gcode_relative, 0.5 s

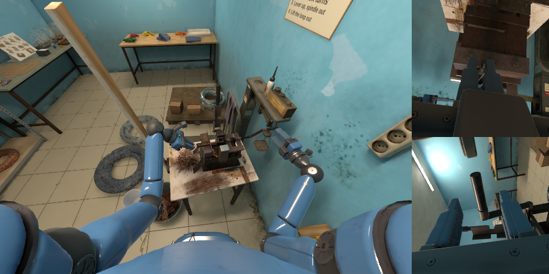R 565 -359 371, 95 30 -5, -4 -1 -100, 50. L 551 77 294, 12 -64 -75, 98 19 0, 11. Base. Head 0 50. Camera 107 0 907, 64 0 -77, 0 -100 0

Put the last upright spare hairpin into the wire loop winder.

T2 G91 G1 X10.7 Y0.4 Z-5.7 A0.9 B0.4 C0.2 S5.6
